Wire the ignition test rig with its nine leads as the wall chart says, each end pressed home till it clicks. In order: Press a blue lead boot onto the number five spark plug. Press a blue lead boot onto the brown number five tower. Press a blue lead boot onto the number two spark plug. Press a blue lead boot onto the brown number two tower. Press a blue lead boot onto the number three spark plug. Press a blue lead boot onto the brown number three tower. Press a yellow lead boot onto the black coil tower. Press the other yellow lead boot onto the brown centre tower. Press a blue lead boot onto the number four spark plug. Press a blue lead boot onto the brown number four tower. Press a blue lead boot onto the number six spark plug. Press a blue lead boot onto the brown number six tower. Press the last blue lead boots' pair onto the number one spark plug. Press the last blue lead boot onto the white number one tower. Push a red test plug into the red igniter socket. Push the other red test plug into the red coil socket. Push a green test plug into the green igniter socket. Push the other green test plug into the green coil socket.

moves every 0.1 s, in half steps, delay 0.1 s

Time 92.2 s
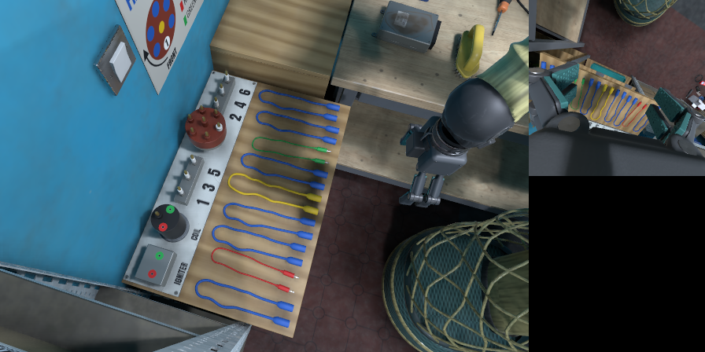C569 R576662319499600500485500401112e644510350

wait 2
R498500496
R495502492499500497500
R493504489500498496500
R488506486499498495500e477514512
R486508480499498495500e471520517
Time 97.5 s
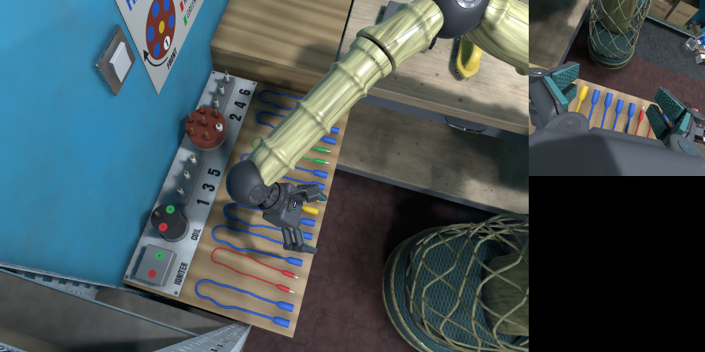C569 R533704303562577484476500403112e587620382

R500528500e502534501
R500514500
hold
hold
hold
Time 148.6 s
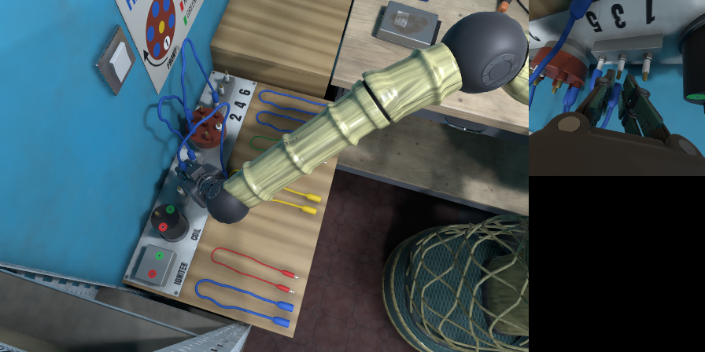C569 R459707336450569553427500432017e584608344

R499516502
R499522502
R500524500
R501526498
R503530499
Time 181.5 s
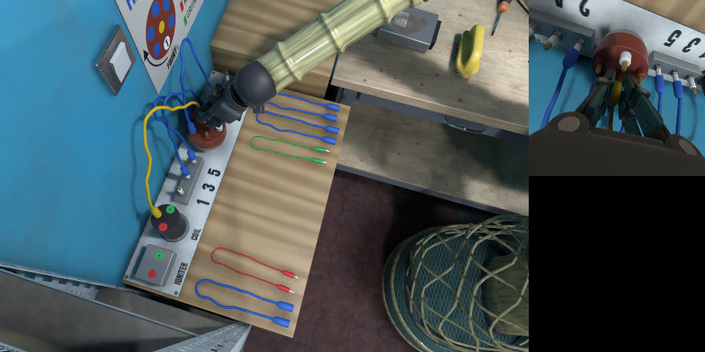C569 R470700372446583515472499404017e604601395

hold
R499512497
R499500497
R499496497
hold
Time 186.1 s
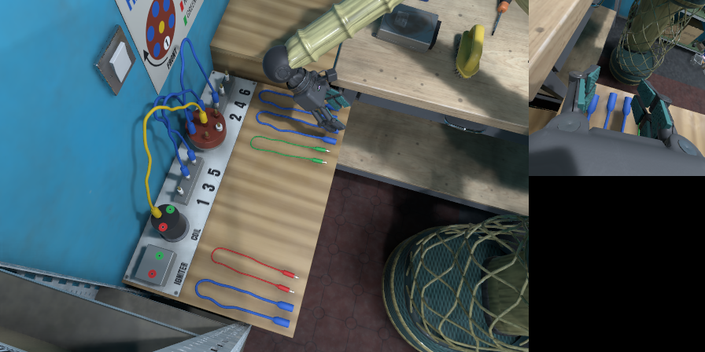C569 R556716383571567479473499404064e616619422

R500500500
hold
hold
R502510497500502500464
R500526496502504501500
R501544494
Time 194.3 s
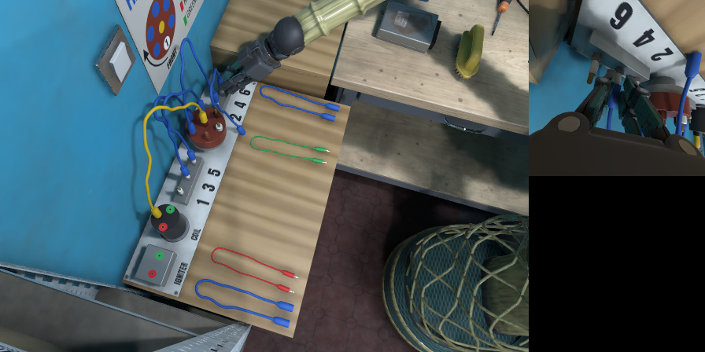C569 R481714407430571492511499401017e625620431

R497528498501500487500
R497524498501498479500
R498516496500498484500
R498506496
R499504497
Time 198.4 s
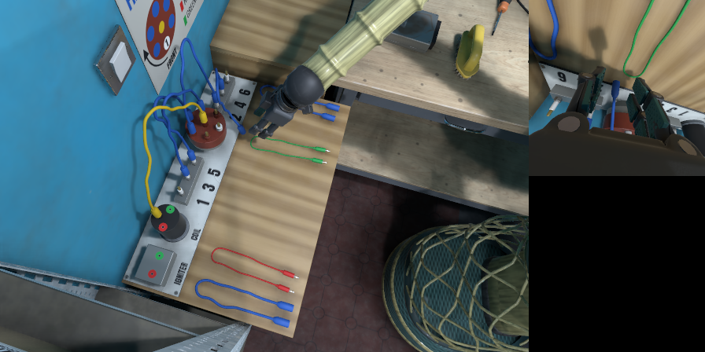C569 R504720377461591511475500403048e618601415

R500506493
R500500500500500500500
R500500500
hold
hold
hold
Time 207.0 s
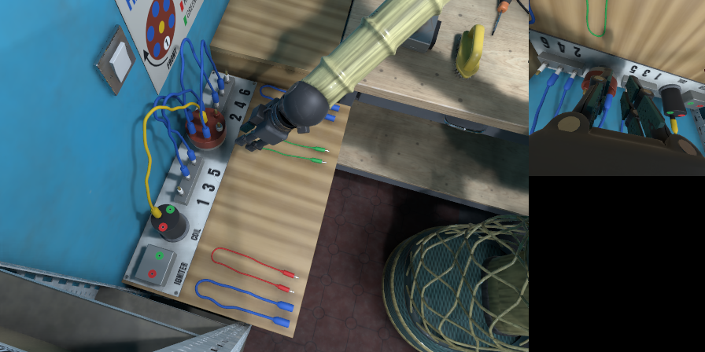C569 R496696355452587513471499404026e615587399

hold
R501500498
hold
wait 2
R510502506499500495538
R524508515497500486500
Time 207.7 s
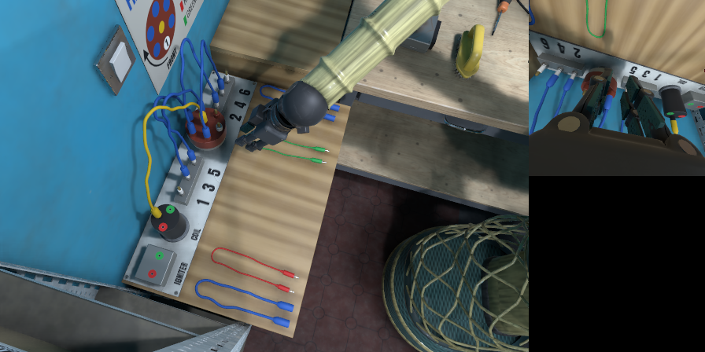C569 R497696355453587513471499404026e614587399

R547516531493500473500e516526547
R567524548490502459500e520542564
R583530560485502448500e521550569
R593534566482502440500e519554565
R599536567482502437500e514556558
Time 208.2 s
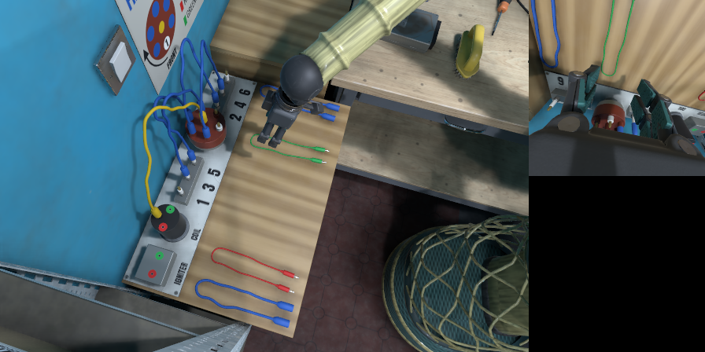C569 R513703366484599504470499405064e619595411

R599534567482502437500e509556547
R599534567482502437500e506558541
R598534566484500439500e501558533
R594532564484500439500e498556527
R589528561485502444500e495554523
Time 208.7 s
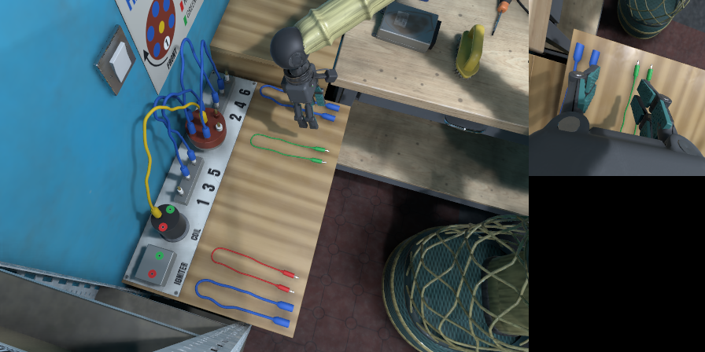C569 R540712383537592486469499405064e623609424

R571524548488502455500
R553516537490502466500
R528508519496500479500
hold
R501500498
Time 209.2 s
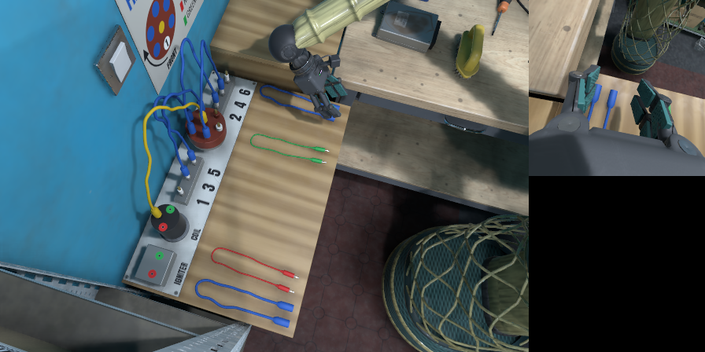C569 R554717393563574477467499406064e623619429

hold
hold
hold
hold
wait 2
R501510498500502500468
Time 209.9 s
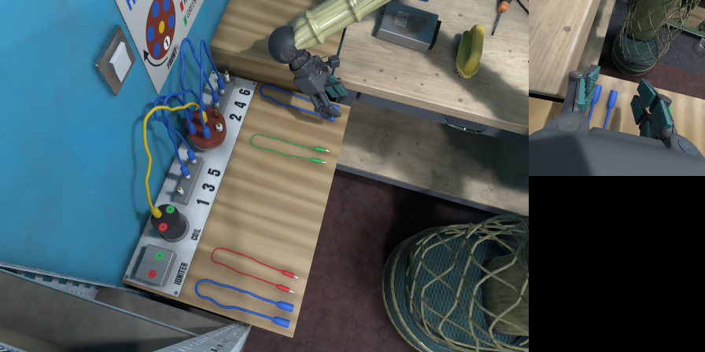C569 R555717393563574478467500406064e622619428

R502526497
R501542494499504502500
R501552491501504503500e492526502
R501546494e492526502
R501532498
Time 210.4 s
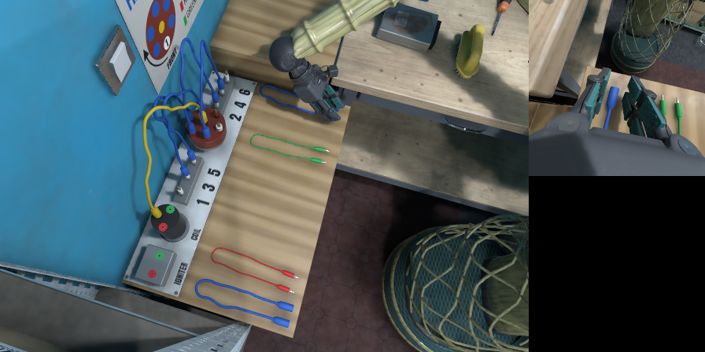C569 R555727392562575476465500406032e620624428

R501516498
R501506498
hold
hold
hold
R501498498500500500468
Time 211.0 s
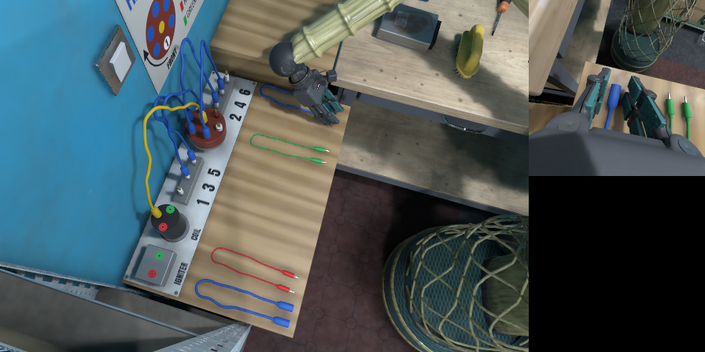C569 R555730392562575476465500406032e620625428

hold
hold
hold
hold
hold
R498486499
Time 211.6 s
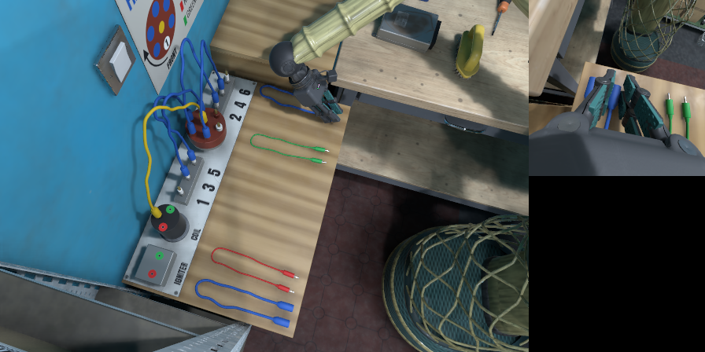C569 R555729392562575476465500406017e620625428

R498464499501500503500
R490448501505502515500
R478444505513504536500e551444524
R467448508519506554500e567436532
R462452509523506563500e576434532
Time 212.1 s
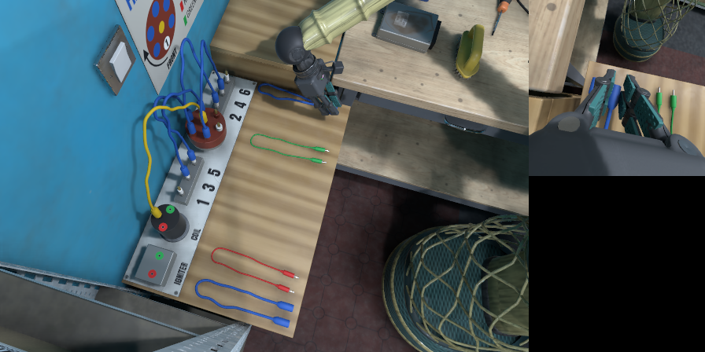C569 R551719393547586481463500407017e625617430

R460458508526506565500e573438526
R458462507528506566500e569442521
R455462508528506566500e561442511
R457464509529506567500e550444502
R459468506529506564500e536444491
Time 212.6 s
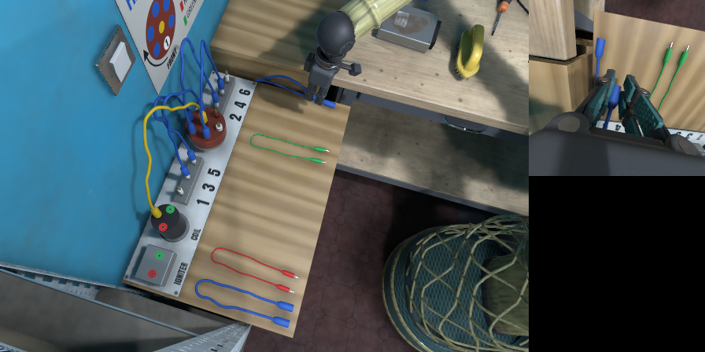C569 R540709396491599505458500409017e643601436

R461474502525504559500e513428463
R462478505524504552500e492418439
R458484507525508548500
R452490510526514546500e462488463
R439502516523520540500e438512463
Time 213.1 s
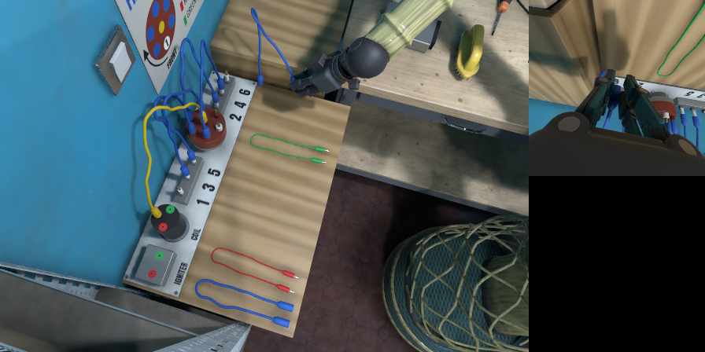C569 R529703398447580529452500412017e645585427

R426512521520528533500e420530458
R419516521518530525500
R418520523513530517500
R420516524506524509500
R423514523503518502500
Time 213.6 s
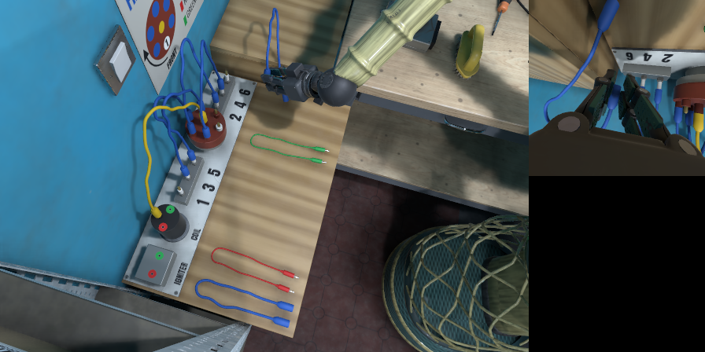C569 R510706404442561554432500427017e626592416

R426508521498510496500
R430504518492504493500
R432500520491500492500e473528491
R434502521492500490500e473532491
R441504516492500493500
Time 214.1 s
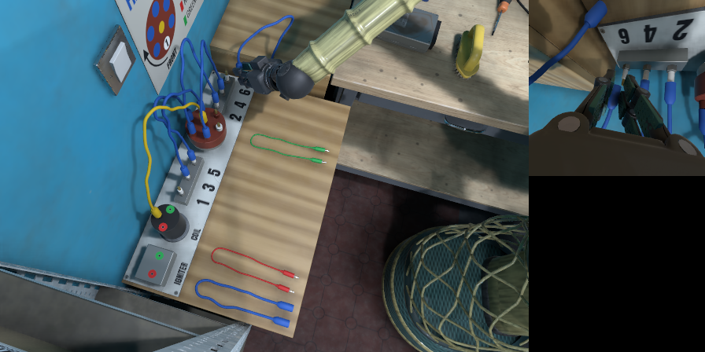C569 R490707411448566555427500431017e614599408

R454504510494500494500
R474498508
R491498504
hold
hold
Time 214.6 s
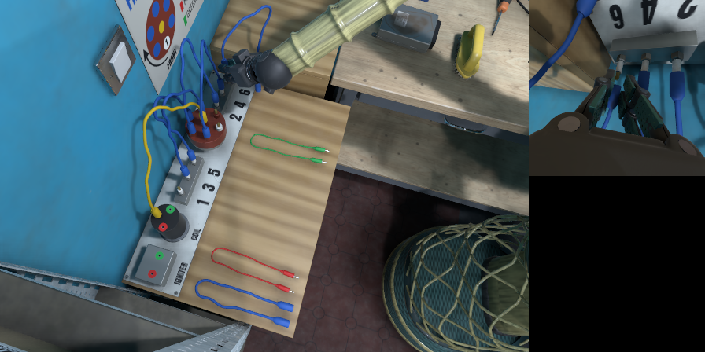C569 R482708413451570552427500431017e609604406

hold
hold
hold
hold
hold
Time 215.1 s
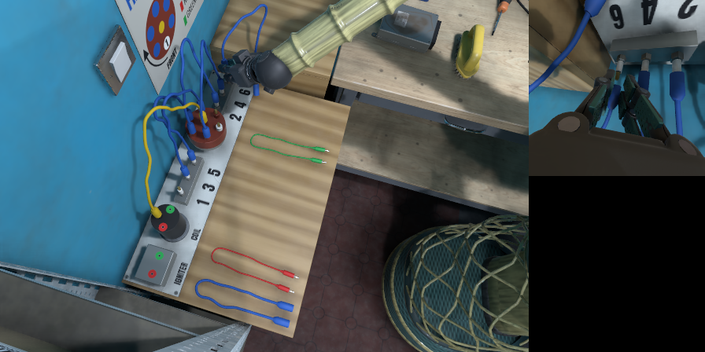C569 R482708413451569552427500431017e609604406

R502508501
R502516501
R502522501
R502524501
R503526499
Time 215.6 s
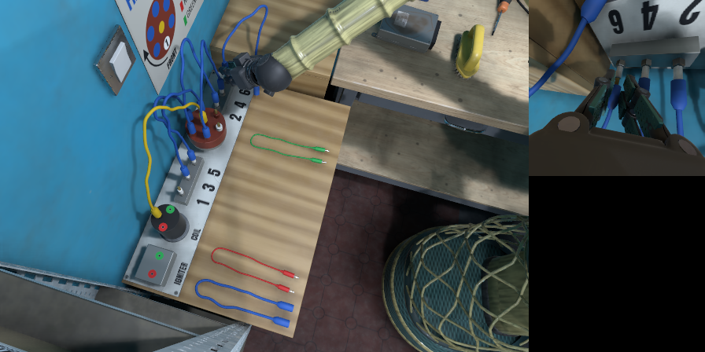C569 R482712414451569552427500431017e608605406

R501528498
R501530498e493520503
R501532498
R500528500
hold
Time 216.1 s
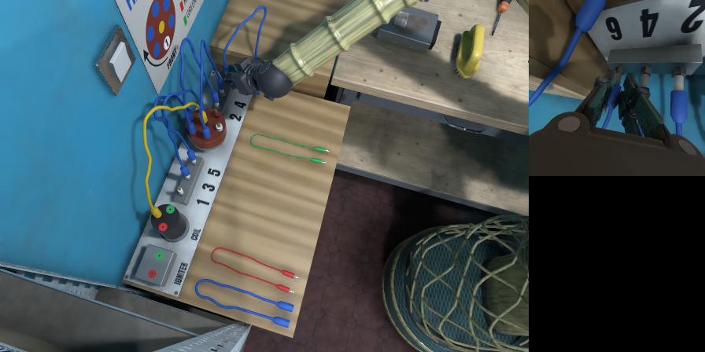C569 R482715414449567554427500431017e607608406

R500512500
R502500501
R500496500
hold
R501496498
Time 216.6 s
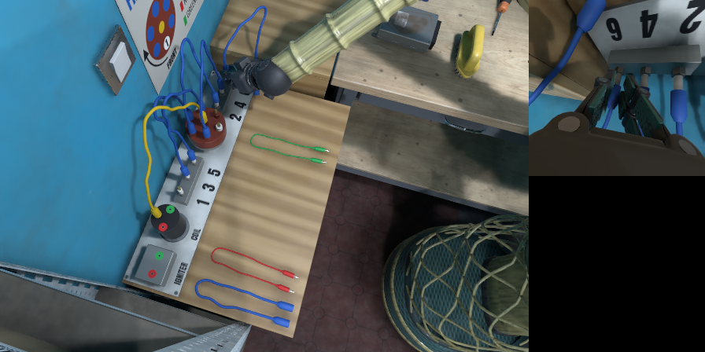C569 R482715414451569552427500431017e607607406

hold
hold
R501496498500500500510
R501496498500500500509
hold
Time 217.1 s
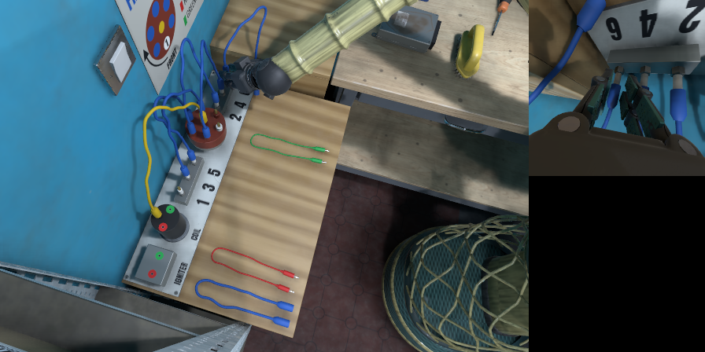C569 R482714413451569552427500431028e607607406

hold
R505498496
R512496488
R523488477
R539482467
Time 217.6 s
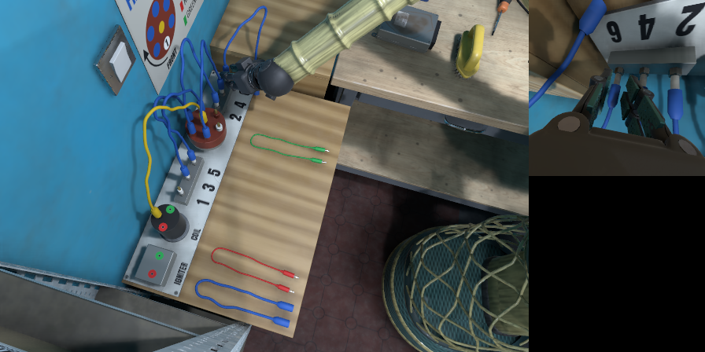C569 R484714412451569552427500431026e608606406

R556474469498500496500e532464517
R571464483494500494500e549458535
R583458499492500493500e565452544
R590454510492500490500e575452550
R582456512492500490500e572460546
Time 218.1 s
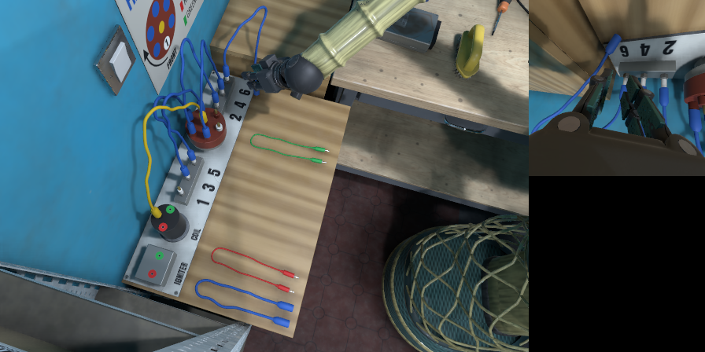C569 R502705407453573549428500431026e619596412

R563462508492500493500e558472535
R539478505e538484523
R517490503
R504498500499502497500
hold
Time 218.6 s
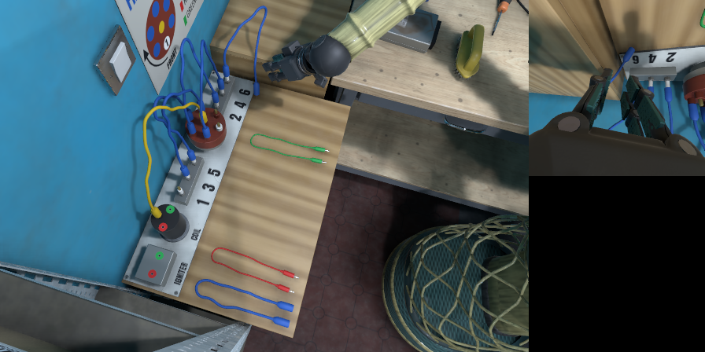C569 R514699408455577546428499431026e632589420

hold
hold
R496518495491506495522
R489542491478514489500
R479568488464522483500e467560513
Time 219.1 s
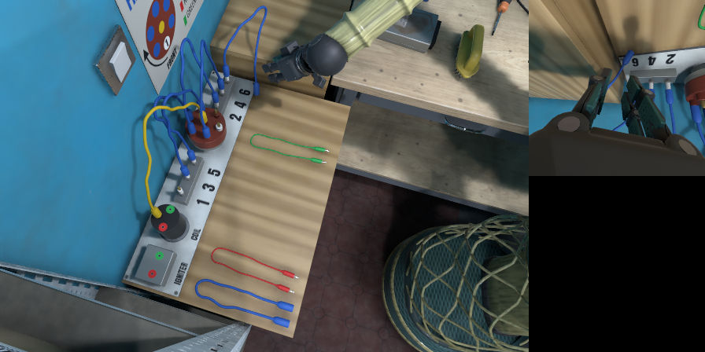C569 R513703408461582542424497435047e630592420

R474582484455526482500e464580520
R478578487455524485500e470580522
R483560490464518490500e482568522
R491530492479510496500
R496510495
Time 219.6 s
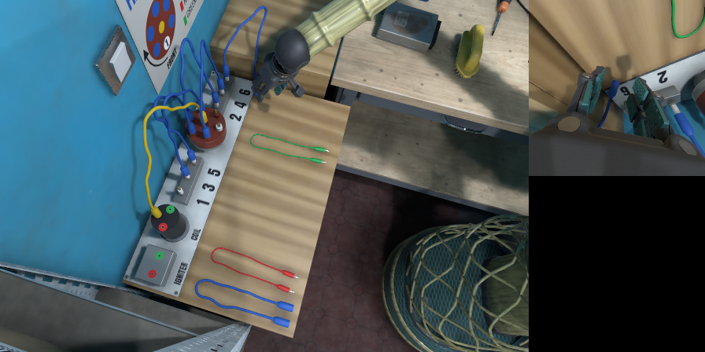C569 R508720405477595519413488452048e623607423

hold
hold
hold
R497508505498500499484
R491520511
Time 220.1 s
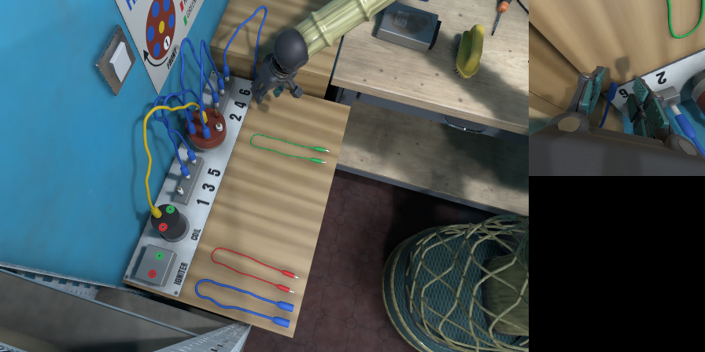C569 R507720405477596517413487453048e623609424

R485532517499500502500
R483538520499498502500
R486532519
R489522514
R494510506
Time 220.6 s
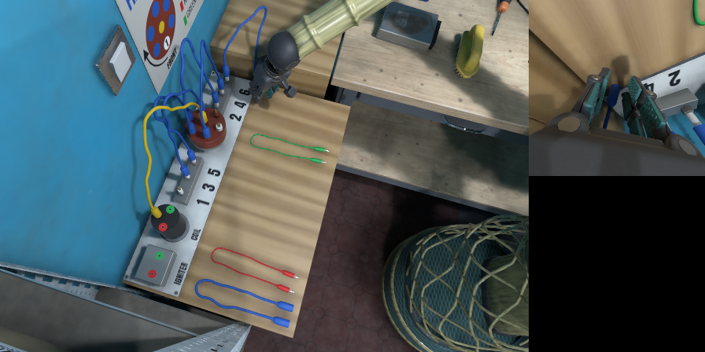C569 R503729410476596516413486452032e619616424

hold
hold
R500500500
hold
hold
hold
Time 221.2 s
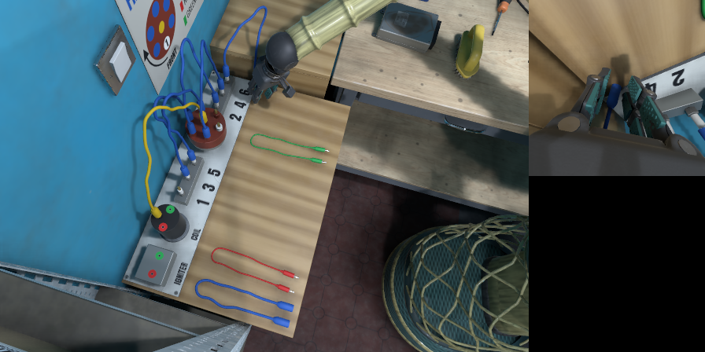C569 R503729411476596516413486452032e619616424

hold
hold
R501498498500500500468
hold
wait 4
R500488500e506500506
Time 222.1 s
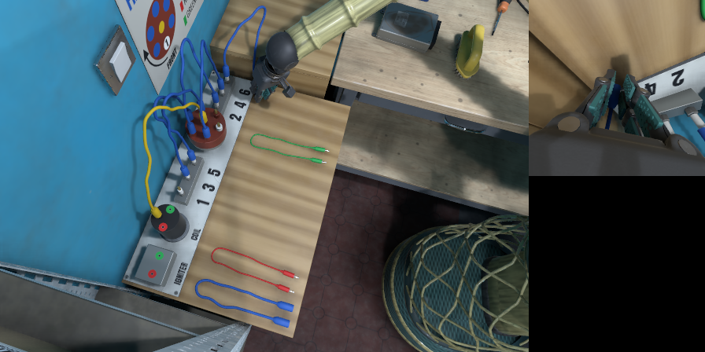C569 R503729410476596516413486452017e619616424

R499468497e510492506
R498444487503490502500e513474501
R495426469511472505500e513458494
R492416451519458507500e515450490
R491416441523448509500e516450489
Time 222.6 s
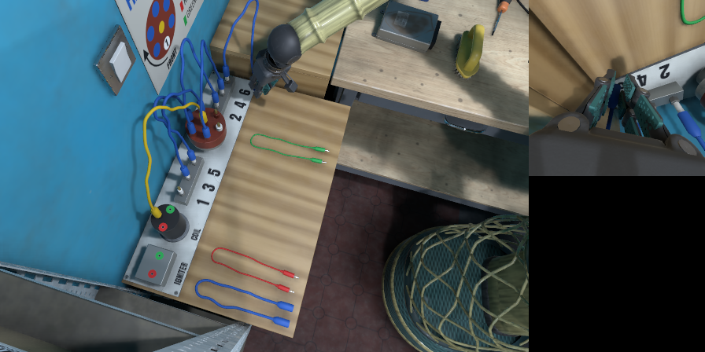C569 R502719408473595517418487444017e622611424

R489424437523446512500e516454489
R482430437521448515500e513460489
R471444436518456516500e501470482
R457458432516464517500e486480473
R447476430515470518500e472488462
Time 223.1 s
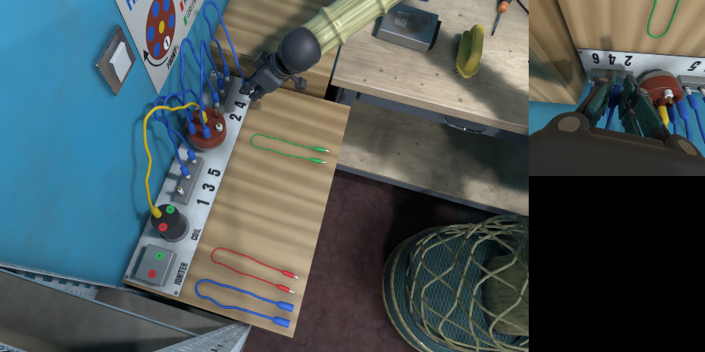C569 R497699392454587519453495412017e625600421

R439486430514476520500e461494456
R439498446510484518500
R446508474505492510500
R461510495501496505500
R482506503
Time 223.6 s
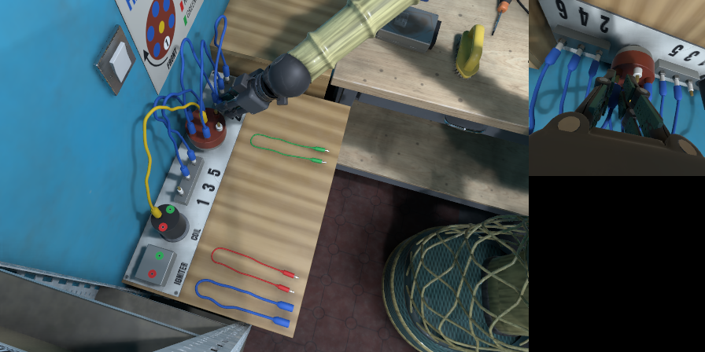C569 R482697378440578518471500404017e615599410

R495500501
hold
hold
hold
hold
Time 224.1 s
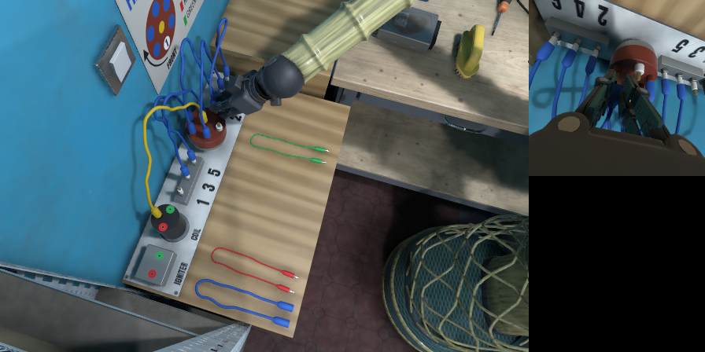C569 R479698378439577518472500404017e614601409

hold
hold
hold
R500508500
R501516503
R501522503
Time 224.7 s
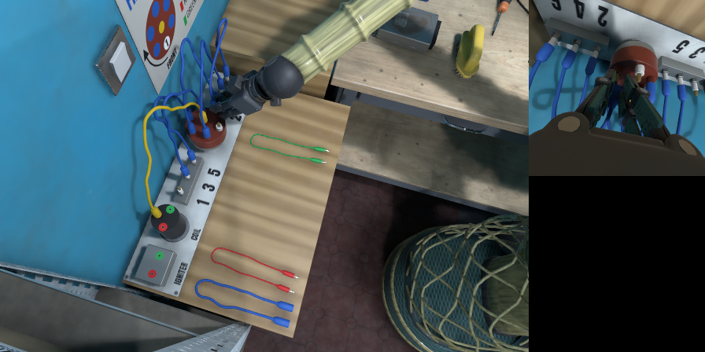C569 R479699378439577518472500404017e613601409

R500524500
R501526498e491516499
R500528500e491518499
R500532500501500498500e491518499
R500532500
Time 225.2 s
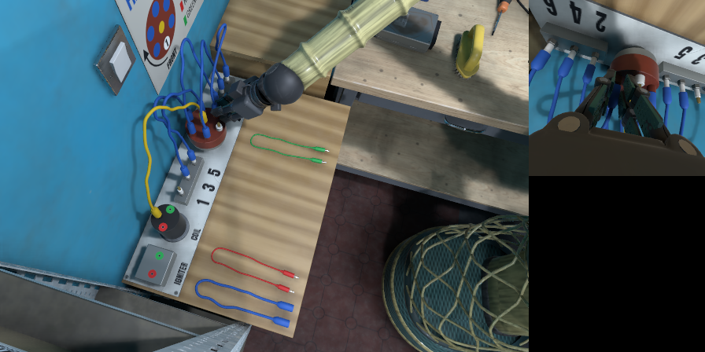C569 R479704378438576518472500404017e612603409

R500530500
R500522500
R500512500
R500500500
R500498500
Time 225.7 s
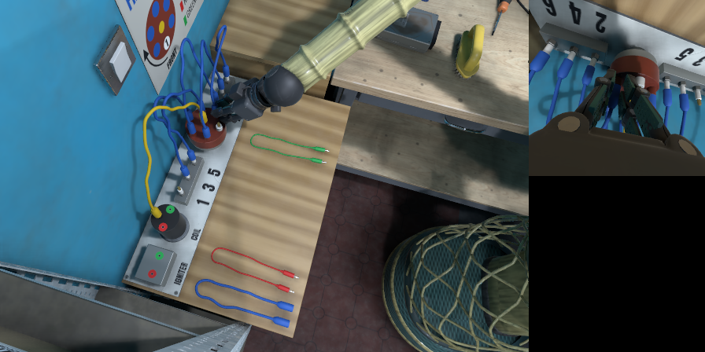C569 R479704378438576519472500404017e612604409

R500496500
hold
hold
R500496500500500500510
hold
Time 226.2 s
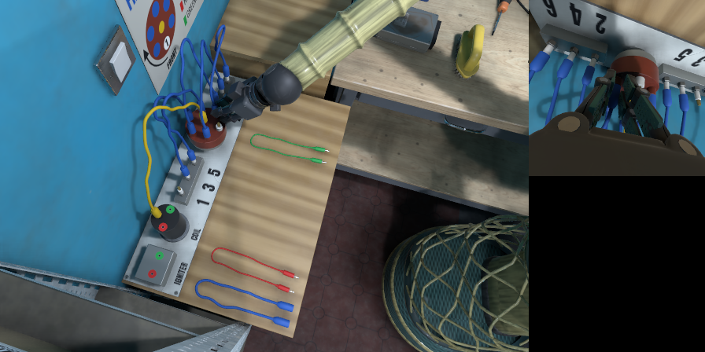C569 R479704378439577518472500404017e612604409

R501498498
hold
R504500498
R512496496
R529490492
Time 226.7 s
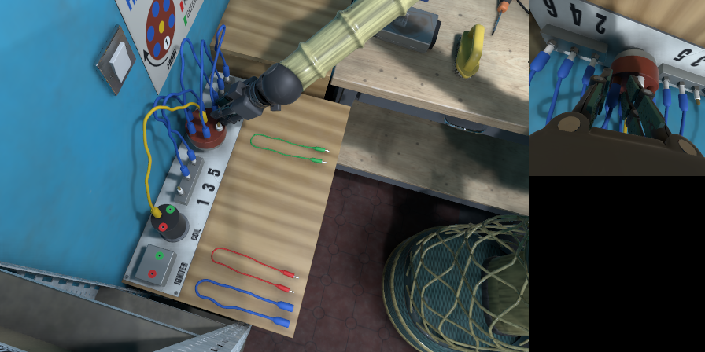C569 R480704378439577518472500404027e612603409

R548486487
R563482482498500496500e533474522
R572478481497500489500e538472526
R572478481497500486500e536472522
R563482482497500486500e530476516
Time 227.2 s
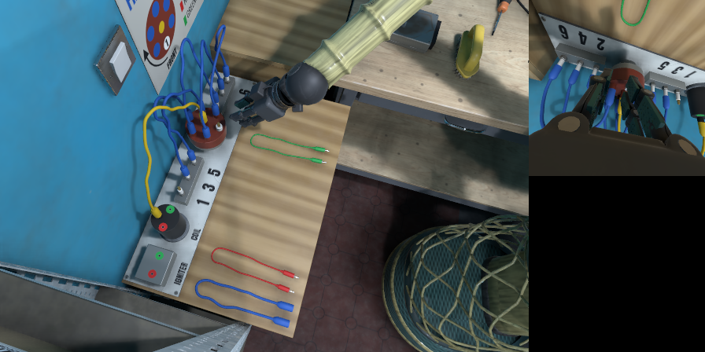C569 R495700374442580517472500404027e619597413

R542488488497500489500e520486510
R520496494
R505498499500500496500
hold
hold
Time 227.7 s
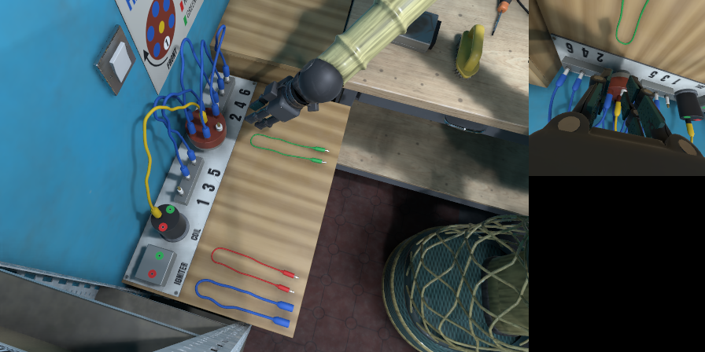C569 R502697372448584516472500404027e624593416

hold
R501502487498500496537
R506506471496500491500
R510510445496500484500
R514512422494500475500e462508463
